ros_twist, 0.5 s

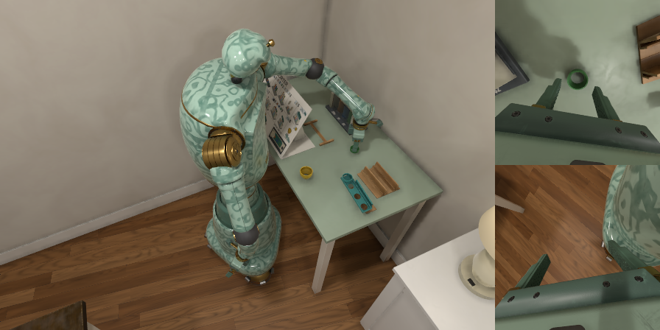R 22 -298 480, -41 -5 -91, 20 97 -15, 110. L 531 263 808, 0 0 -100, -5 -100 0, 60. Base. Camera 331 -857 1956, -19 61 -77, 98 21 -8

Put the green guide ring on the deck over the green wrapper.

right_twist: {linear: {x: 0.000, y: 0.000, z: 0.000}, angular: {x: 0.00, y: 0.00, z: 0.00}}
right_gripper: {position: 0.110}
left_twist: {linear: {x: 0.000, y: 0.002, z: -0.055}, angular: {x: 0.00, y: 0.00, z: 0.00}}
left_gripper: {position: 0.060}
cmd_vel: {linear: {x: 0.000, y: 0.000}, angular: {z: 0.000}}
